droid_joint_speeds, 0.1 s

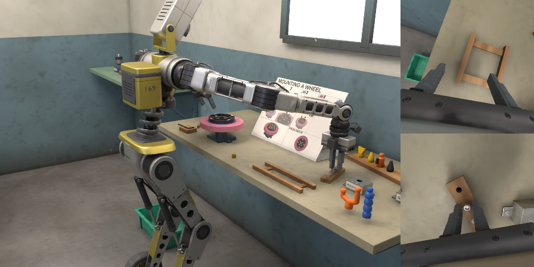R joints 71 70 -83 54 -89 78 -23, 429 -595 35, 0 0 -100, 11 -99 0, 21. L joints 81 69 -97 133 -132 73 77, 417 254 94, 50 5 -87, 9 -100 0, 82. Torso joints 410. Base. Camera -749 -1562 619, 50 81 -30, 85 -52 0

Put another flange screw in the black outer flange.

[-0.02, 0.01, 0.02, -0.01, 0.05, -0.02, -0.03, 1.00, 0.00, 0.00, 0.00, 0.00, 0.00, 0.00, 0.00, 0.25, 0.000, 0.000, 0.000, 0.00]
